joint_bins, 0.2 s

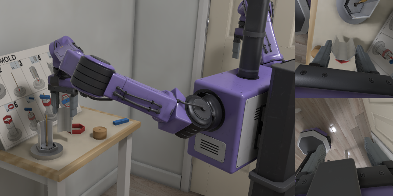R joints 152 6 -53 81 47 -93 -28, 417 -569 214, 0 0 -100, 0 -100 0, 94. L joints 138 55 45 94 -33 -103 -5, 519 342 119, 0 -1 -100, 90 43 0, 56. Torso joints 587. Base. Camera -564 1093 648, 64 -69 -34, -71 -70 6

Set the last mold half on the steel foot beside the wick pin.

128 128 128 128 128 128 128 255 129 131 132 128 131 119 104 137 128 128 128 128
